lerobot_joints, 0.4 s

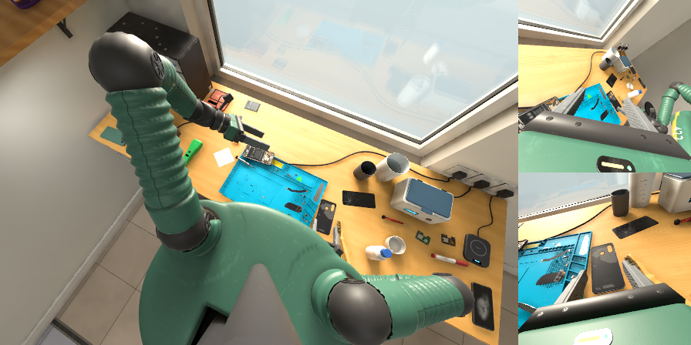R joints 64 107 1 140 131 93 -59, 287 -194 35, 82 6 -57, 6 -100 -1, 77. L joints 33 35 3 124 64 65 59, 429 165 281, 24 -82 -52, -69 -52 50, 84. Torso joints 709. Camera 84 23 920, 33 15 -93, 41 -91 0
{"right_j1.pos": 64.1, "right_j2.pos": 106.9, "right_j3.pos": 1.0, "right_j4.pos": 140.5, "right_j5.pos": 130.6, "right_j6.pos": 93.4, "right_j7.pos": -59.0, "right_grip.pos": 70, "left_j1.pos": 33.3, "left_j2.pos": 35.0, "left_j3.pos": 2.7, "left_j4.pos": 123.6, "left_j5.pos": 64.0, "left_j6.pos": 64.7, "left_j7.pos": 59.1, "left_grip.pos": 76, "t1.pos": 709.3}

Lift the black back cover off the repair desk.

{"right_j1.pos": 64.1, "right_j2.pos": 107.8, "right_j3.pos": 1.1, "right_j4.pos": 139.0, "right_j5.pos": 130.7, "right_j6.pos": 92.9, "right_j7.pos": -58.6, "right_grip.pos": 70, "left_j1.pos": 33.3, "left_j2.pos": 35.0, "left_j3.pos": 2.7, "left_j4.pos": 123.6, "left_j5.pos": 64.0, "left_j6.pos": 64.7, "left_j7.pos": 59.1, "left_grip.pos": 76, "t1.pos": 709.3}
